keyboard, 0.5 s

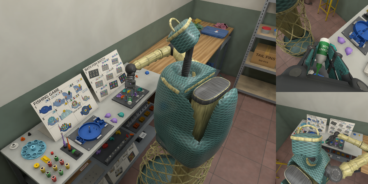R -30 1031 1240, 0 78 -62, -100 0 1, 29. Camera 1137, 2 61 79, 100 -3 0

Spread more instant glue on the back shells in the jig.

> d5 f4 w43 k29 e2 j1 x28
